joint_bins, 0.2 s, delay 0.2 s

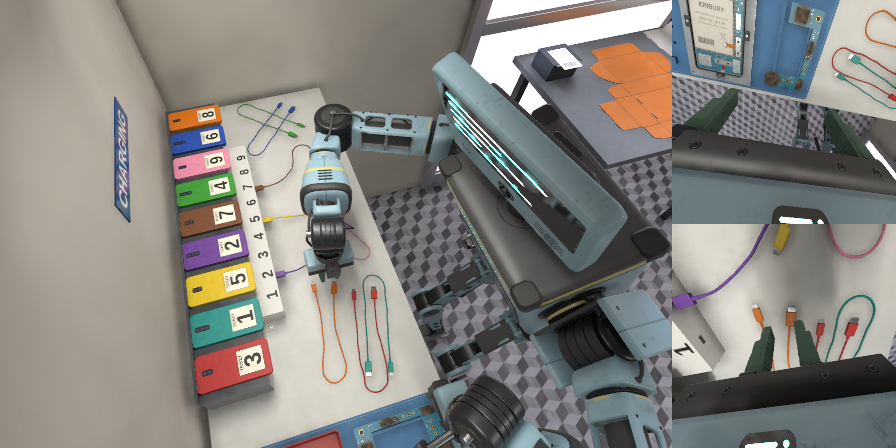R joints 114 33 -89 110 88 -90 168, 459 -114 922, 1 1 -100, -100 2 0, 27. L joints 137 66 -82 126 113 -107 63, 367 298 1093, 1 1 -100, -2 -100 -1, 110. Torso joints 409. Base. Camera 566 299 1857, -15 -51 -85, -96 29 0

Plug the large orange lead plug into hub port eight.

122 125 122 126 120 135 128 62 128 128 128 128 128 128 128 255 128 128 128 128
